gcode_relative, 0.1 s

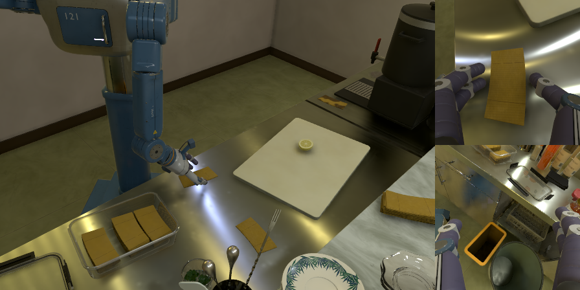R 624 -322 166, 29 81 -52, 94 -12 33, 126, tips 0 -75 146, 12 74 147, -12 74 147. L 387 380 24, -46 51 -73, 82 56 -12, 62, tips 0 40 146, 12 -39 147, -12 -39 147. Camera 1290 490 816, -80 -5 -60, -9 100 4

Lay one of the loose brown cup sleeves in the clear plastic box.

T2 G91 G1 X-0.3 Y0.1 Z-2.4 A0.0 B0.0 C0.0 S62.3
